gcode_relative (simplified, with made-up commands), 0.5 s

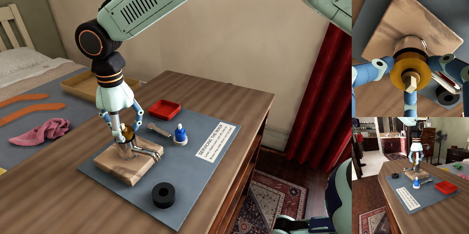R 579 188 122, 0 0 -100, -99 -11 0, 44, tips 0 -30 145, 26 16 146, -26 15 145. Base. Camera 198 482 487, 46 -67 -58, -84 -54 -4

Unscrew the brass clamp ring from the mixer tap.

G91 G1 X0.7 Y0.6 Z-0.1 A0.0 B0.0 C-4.0 S53.4
M100 (thumb) 0.0 -30.5 11.7
M100 (index) 37.7 22.5 20.8
M100 (middle) -38.8 18.1 20.6
